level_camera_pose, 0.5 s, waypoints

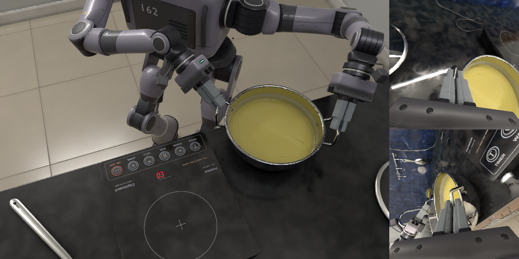R 63 725 578, 64 49 -59, -53 84 11, 7. L 356 724 508, -28 64 -71, -96 -19 21, 7. Camera 868, 0 83 56, 100 0 0
R516681394564549441447584511007 L589681377472564429404481521007

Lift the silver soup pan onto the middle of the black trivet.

R515681396564549441446584512046 L589681379472565429404481521046
